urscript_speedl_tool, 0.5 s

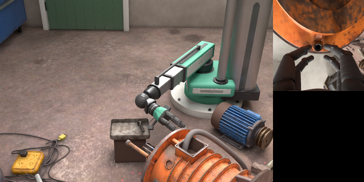R 189 880 1144, 68 16 -71, 36 78 51, 32, tips 17 -26 147, 18 22 146, -18 22 146, -18 -22 146. Camera 1184, 0 51 86, 100 1 0

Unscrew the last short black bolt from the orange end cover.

speedl(in_tool([0.004, -0.018, 0.001, 0.03, -0.04, 1.08]), a=5)
rq_move(212)
set_thumb([0.002, 0.014, -0.002])
set_index([0.000, -0.008, 0.000])
set_middle([0.000, -0.009, 0.000])
set_ring([0.000, 0.009, 0.000])
